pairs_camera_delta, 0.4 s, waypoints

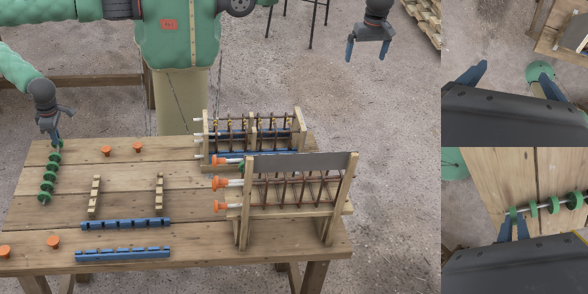R -579 -27 1624, -2 74 68, 8 67 -73, 11. L 490 -305 1561, -2 73 68, -99 7 -10, 110. Base. Camera 1154, 2 -74 -68

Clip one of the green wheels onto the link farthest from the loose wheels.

R: position x=+135 y=-45 z=-53 rotation rx=+0.1 ry=-0.2 rz=-0.1 grip=-11 | L: position x=+1 y=+1 z=+0 | base forward=+0 left=+0 turn_left=+0.0
